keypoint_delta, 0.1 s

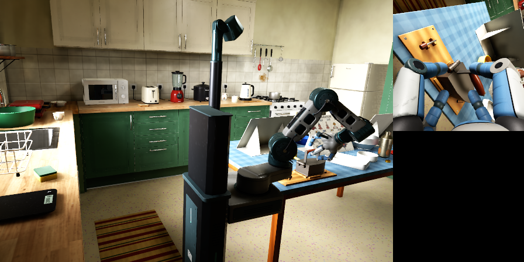R 653 438 1391, -32 62 72, 79 -25 56, 62, tips 0 -40 158, 41 0 157, 0 41 157, -41 0 158. Base. Camera 633, 1 24 97, 100 -3 0

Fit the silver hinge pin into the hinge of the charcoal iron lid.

R500500500472509480528491520t500477504i538500501m500525504r464500501 B500500500
